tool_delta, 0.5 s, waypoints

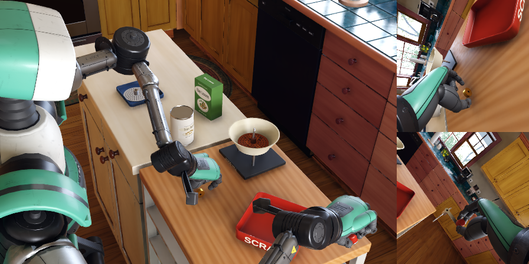R 291 726 629, 42 90 12, 60 -38 70, 10, tips 15 32 124, 24 58 126, 6 56 125, -10 43 56, -22 41 51. L 11 902 935, -14 94 32, -91 0 -40, 24, tips 15 -20 125, 15 -74 125, 6 -43 74, -10 -40 66, -21 -39 60. Base. Camera 922, 0 61 79, 100 0 0

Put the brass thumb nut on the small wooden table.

R500500500500500500490t505526490i496482493m499489495r500500500l500500500 L502500501500463500501t500500500i500500500m500500500l500500500 B500500500
